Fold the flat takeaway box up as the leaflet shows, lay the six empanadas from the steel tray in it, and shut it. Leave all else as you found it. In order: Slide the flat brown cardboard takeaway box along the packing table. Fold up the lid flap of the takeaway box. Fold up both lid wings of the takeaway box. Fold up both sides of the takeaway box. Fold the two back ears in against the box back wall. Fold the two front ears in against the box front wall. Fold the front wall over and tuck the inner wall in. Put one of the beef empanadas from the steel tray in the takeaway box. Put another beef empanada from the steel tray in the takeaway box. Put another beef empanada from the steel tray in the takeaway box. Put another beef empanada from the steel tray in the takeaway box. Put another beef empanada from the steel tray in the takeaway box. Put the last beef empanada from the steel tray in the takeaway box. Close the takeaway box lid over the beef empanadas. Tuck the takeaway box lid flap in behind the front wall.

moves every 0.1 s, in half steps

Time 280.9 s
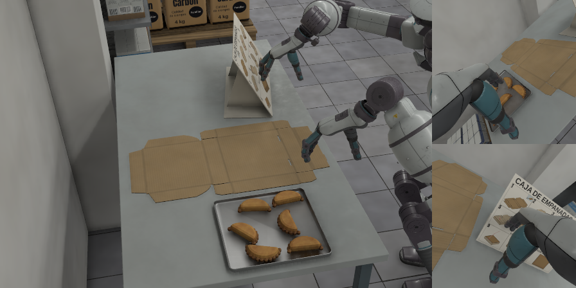C537 R549763709499600500401499511119t521486652i530630654m506630655e622744807 L572745560500600500600500490119t521513652i530370654m506370654e665760495

hold
Li499500500m500502500
Li497500500m500524498
Li494500500m500554482
Li493500499m502566454
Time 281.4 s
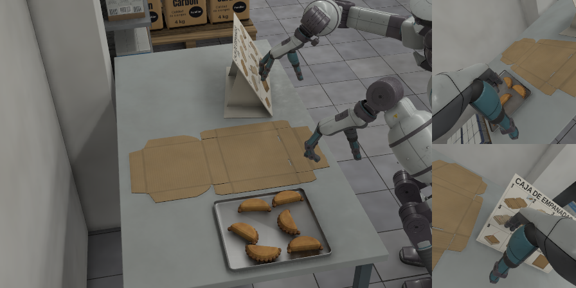C537 R549763709499600500401499511119t521486652i530630654m506630655e622744807 L572745560500600500600500490102t521514652i525371653m505412644e665760495

Lm503548449
Lm502521463
Lm501505485
Lm500502492
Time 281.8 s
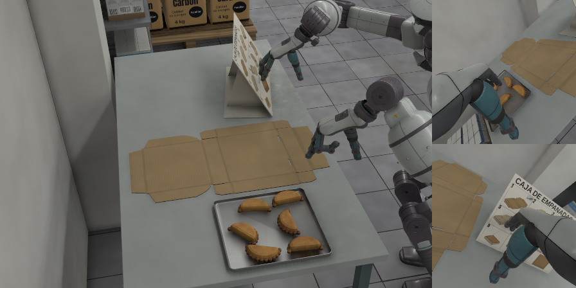C537 R549763709499600500401499511119t521486652i530630654m506630655e622744807 L572745560500600500600500490084t521514652i522374654m508446598e665760495

Lm500500494
Ri499500500m500498500 Lm500500496
Ri497500500m500476498
Ri494500500m501446482
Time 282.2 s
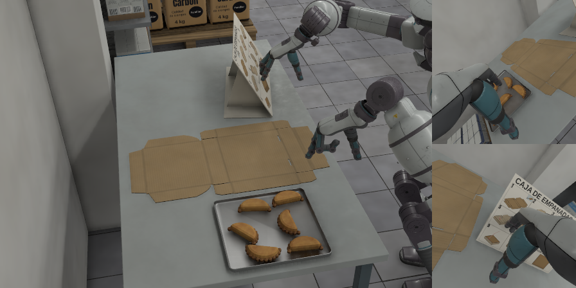C537 R549763709499600500401499511115t521486652i528629654m506615654e622744807 L572745560500600500600500490084t521514652i522374654m508446593e665760495

Ri493500499m502434454
Rm502452449
Rm502479463
hold
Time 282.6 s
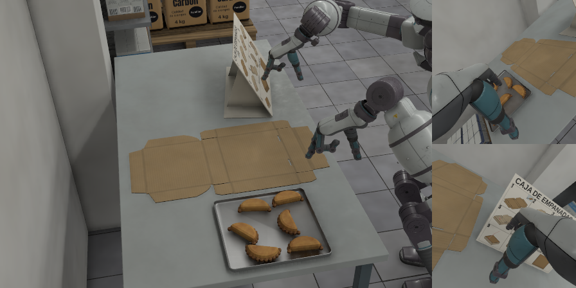C537 R549763709499600500401499511084t521486652i522626654m508555600e622744807 L572745560500600500600500490084t521514652i522374654m508446593e665760495

Rm500498492
Rm500500494
hold
hold
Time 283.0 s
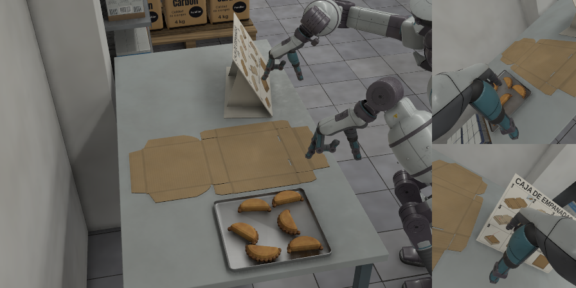C537 R549763709499600500401499511083t521486652i522625654m508554593e622744807 L572745560500600500600500490084t521514652i522374654m508446593e665760495

L497500503
L494502504e496500500
L493502506502500501500e490504505
L492502505e493506502
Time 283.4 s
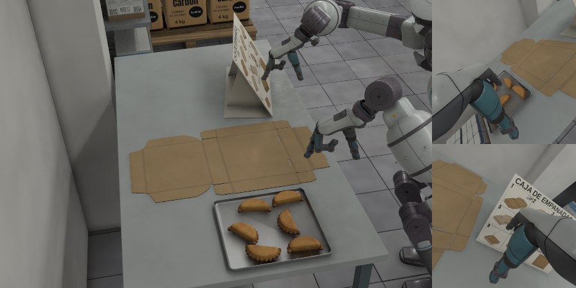C537 R549763709499600500401499511083t521486652i522625654m508554593e622744807 L571745561500600501600500490084t521514652i522374654m508446593e664760495

L491502507503502499500e491500501
L488502510e487500501
L487502512e484502502
L484502513502500501500e483502504
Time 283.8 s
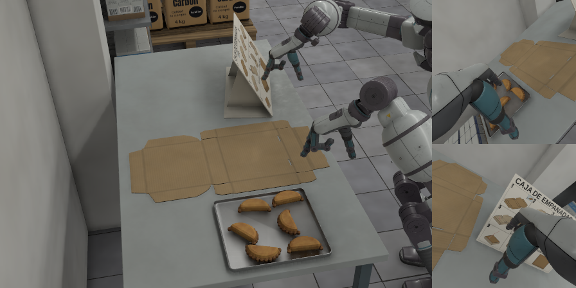C537 R549763709499600500401499511083t521486652i522625654m508554593e622744807 L569745563500600502599500490084t521514652i522374654m508446593e662759496

L484502515504502500500e483502504
L481504516e478502507
L481504516503502499500e479502505
L480502518e480500503
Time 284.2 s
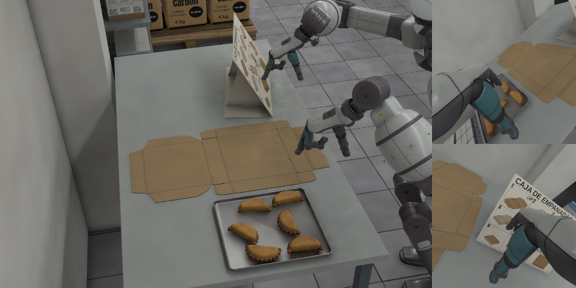C537 R549763709499600500401499511083t521486652i522625654m508554593e622744807 L565746566501600504599499488084t521514652i522374654m508446593e658759497

L480502520502502501500e476498506
L477502521504502501500e476498508
L477502521504502500500e476498506
L477502521e474494507
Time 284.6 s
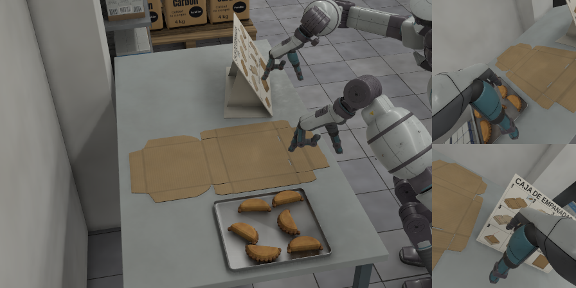C537 R549763709499600500401499511083t521486652i522625654m508554593e622744807 L560746571502600506599499487084t521514652i522374654m508446593e653758498

L476500523502502501500e474494507
L476500523502502501500e474492507
L476502523e474490507
L476502523500502500500e474486507
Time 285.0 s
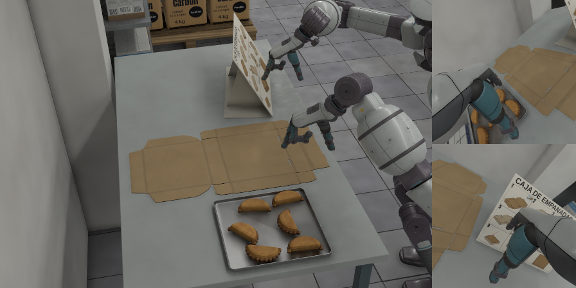C537 R549763709499600500401499511083t521486652i522625654m508554593e622745807 L555747576502600506599499486084t521514652i522374654m508446593e647756499

L474500522e474484507
L474498522e476482506
L476498523e479480505
L479498522500502500500e479478505
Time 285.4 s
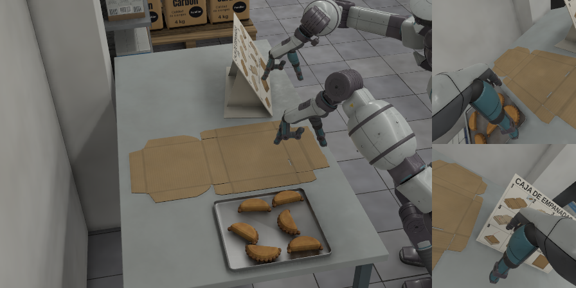C537 R549763709499600500401499511083t521486652i522625654m508554593e622744807 L550746580503600506599498485084t521514652i522374654m508446593e641752501

L480500520e481480504
L478500517500500500500e481478506
L479498516e483478504
L479498516500500500500e483476504
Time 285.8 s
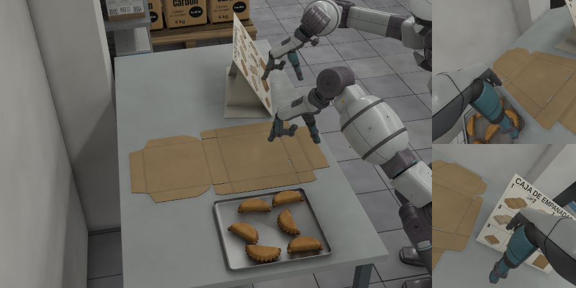C537 R549763709499600500401499511083t521486652i522625654m508554593e622744807 L546746584503600506599498485084t521514652i522374654m508446593e637748502

L482498514498500499500e483474504
L482498513e486476503
L483498511497498501500e489480502
L484498509e490478503
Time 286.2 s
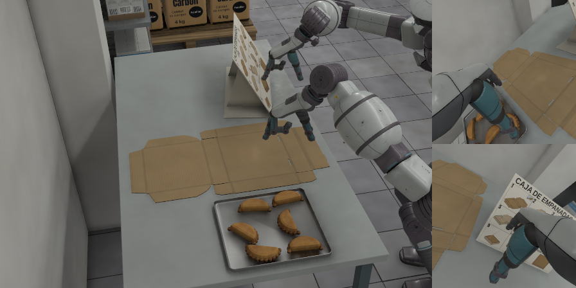C537 R549763709499600500401499511083t521486652i522625654m508554593e622745807 L542746587504600504599497485084t521514652i522374654m508446593e633744503

L485498507497498501500e490478503
L485498505e493480502
L487498506497500501500e493484502
L488498504497498501500e496482500
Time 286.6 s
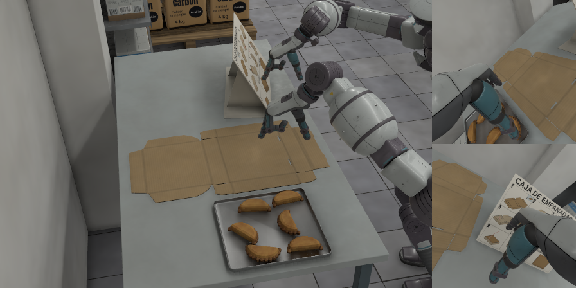C537 R549763709499600500401499511083t521486652i522625654m508554593e622744807 L539746588503600502599497486084t521514652i522374654m508446593e631739504

L490500503e495482502
L490498503497498501500e495482502
L493498502e497484501
L493498502e497490501
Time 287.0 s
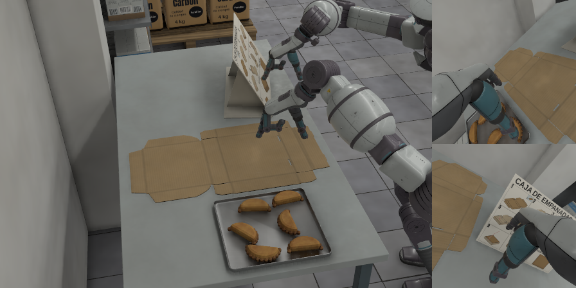C537 R549763709499600500401499511083t521486652i522625654m508554593e622744807 L537745588503600500599497487084t521514652i522374654m508446593e630736504

L494500500e497496501
L496498500e497496501
L496498500498498499500e495492502
hold
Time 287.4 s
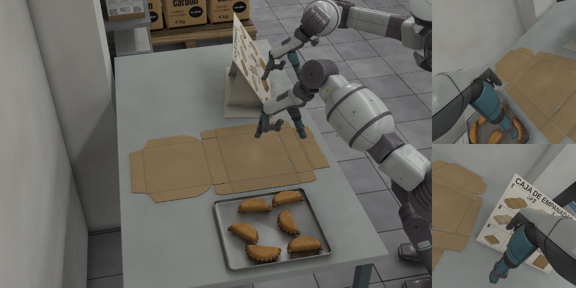C537 R549763709499600500401499511083t521486652i522625654m508554593e621745807 L536745588504600500599496488084t521514652i522374654m508446593e630735504

hold
hold
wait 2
B500503500
B500507500
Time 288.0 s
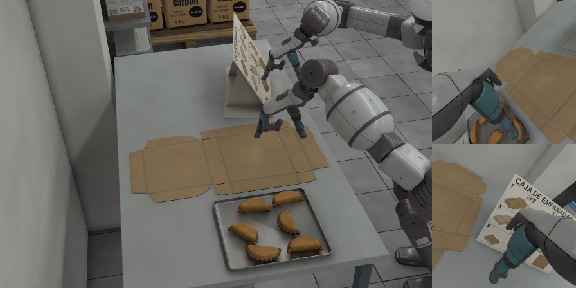C537 R549763709499600500401499511083t521486652i522625654m508554593e622744806 L536745588503600500599497488084t521514652i522374654m508446593e629734504

B501512499
B501517499
B501521499
B501525498
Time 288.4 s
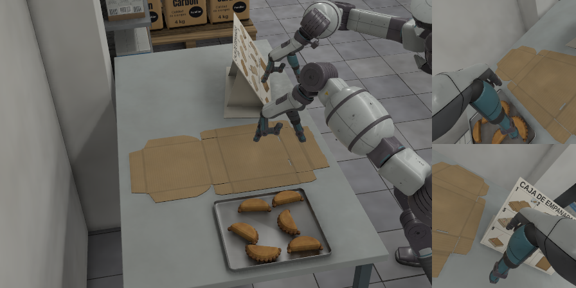C537 R548763703499600500401499511083t521486652i522625654m508554593e621745800 L535745582503600499599497488084t521514652i522374654m508446593e628734498

B501528498
B501531498
B501533498
B502536498
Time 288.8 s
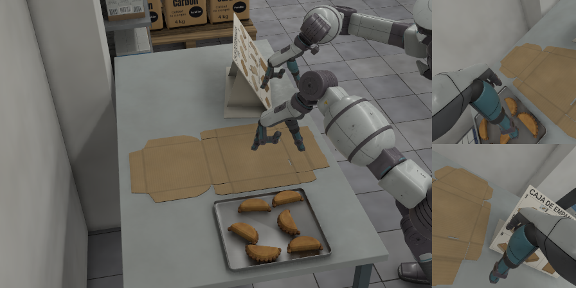C537 R547763691499600500401499512083t521486652i522625654m508554593e620744788 L533745571503600500599497487084t521514652i522374654m508446593e625734486

B502538498
B502539498
B501539497
B501539497
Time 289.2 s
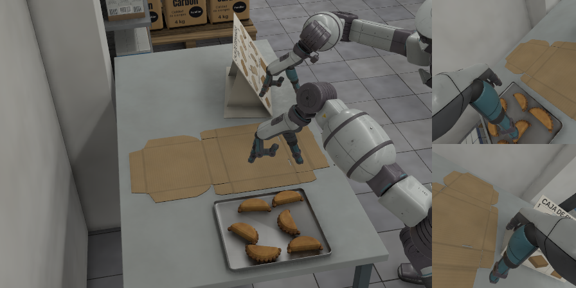C537 R545763678499600500401499512083t521486652i522625654m508554593e618744773 L530745558503600500599497487084t521514652i522374654m508446593e622734471

B502539497
B502538498
B502536498
B501533498
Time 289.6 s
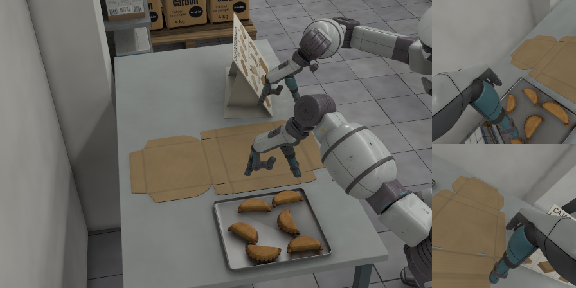C537 R542763662499600500401499513083t521486652i522625654m508554593e617744758 L527745541503600500599496486084t521514652i522374654m508446593e618734455

B501531498
B501528498
B501524499
B501520499
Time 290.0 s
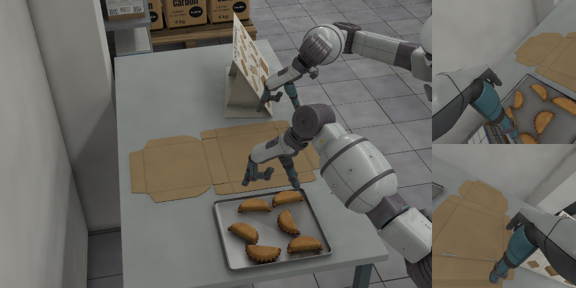C537 R541763651499600500401499514083t521486652i522625654m508554593e616744747 L524745530503600500599497486084t521514652i522374654m508446593e615734444

B501516499
B500512499
B500507500
hold
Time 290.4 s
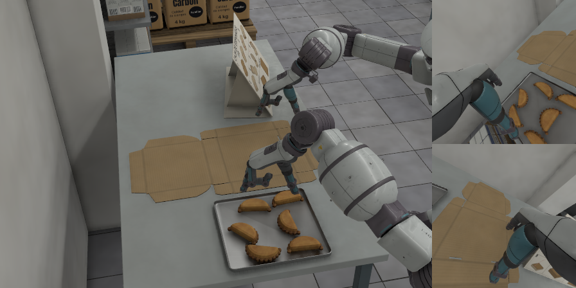C537 R540763646499600500401499514083t521486652i522625654m508554593e615744741 L523745526503600500599497485084t521514652i522374654m508446593e614734439

hold
hold
hold
hold
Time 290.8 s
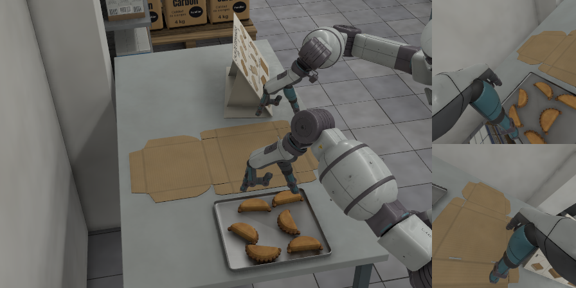C537 R540763646499600500401499514083t521486652i522625654m508554593e615744742 L523745526503600500599497485084t521514652i522374654m508446593e614734439

R499500497500498500500 L497502501t500498501i500498500
R488506493500486500500 L478512519
R475512488500474500500 L455522539t500499500i500501500
R467516485500468500500 L440528550499502497500t500496501
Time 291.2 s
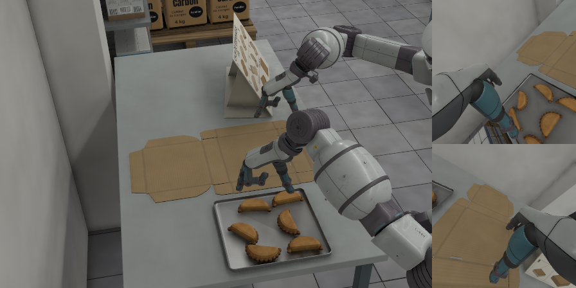C537 R538764645499600501400499504083t521486652i522625654m508554593e615745741 L519747529504600500599496485083t522512652i522374654m508446593e609736442

R465516485498468499500t500501500i500503499 L438528549t500497501i500504501
R468514483497468501500t500501500i500504499 L444528547t500494501
R468512482499466502500t500499500 L446526546500500500500t500495502i500508502m500500499e450510541
R468512482499466502500t500499500 L444526547500502500500t500501499i500502500m501500500e449508545
